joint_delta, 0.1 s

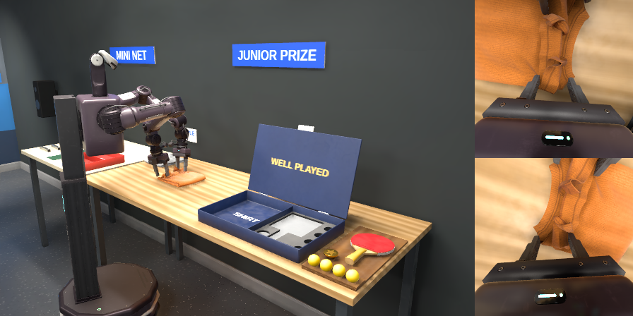R joints 99 -6 -115 103 -67 -8 156, 356 73 834, 19 0 -98, 66 -74 13, 57. L joints 103 28 -127 92 -53 20 -3, 484 120 835, -12 -18 -98, -38 92 -12, 57. Torso joints 707. Base. Camera -184 -1986 1500, 43 86 -27, 90 -44 -1

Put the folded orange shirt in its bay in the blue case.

R496506500500510497495500 L499496497498499498495500 B500500500
